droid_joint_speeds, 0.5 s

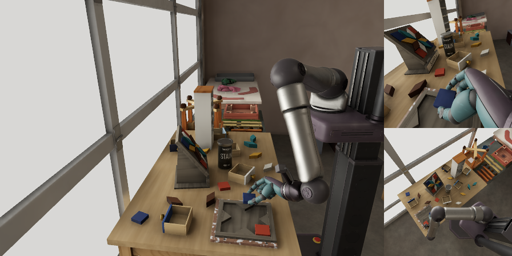R joints -45 77 27 88 102 -91 50, 401 277 65, 75 -11 -65, -9 -99 7, 26, tips 15 18 124, 15 73 125, 6 45 62, -10 43 56, -22 41 51. Torso joints 807. Base. Camera 547 1082 628, 6 -93 -35, -100 -5 -4

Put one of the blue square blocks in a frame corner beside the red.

[-0.07, 0.09, 0.02, -0.06, 0.05, -0.04, 0.08, 0.89, 0.000, 0.000, 0.000, 0.000, 0.000, 0.000, 0.000, 0.000, 0.000, 0.000, 0.000, 0.000, 0.000, 0.000, 0.000, 0.000, 0.000, 0.000, 0.000]
